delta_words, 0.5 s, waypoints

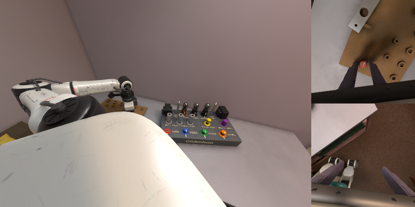R 352 245 -193, 0 100 0, 47 0 -88, 128. L -148 509 449, 0 100 0, -23 0 97, 37. Base. Head 62 40. Camera 1337, 0 64 77, 100 0 0

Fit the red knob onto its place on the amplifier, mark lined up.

R right 0 L down 5 tipaway 0 close 37 B500500500
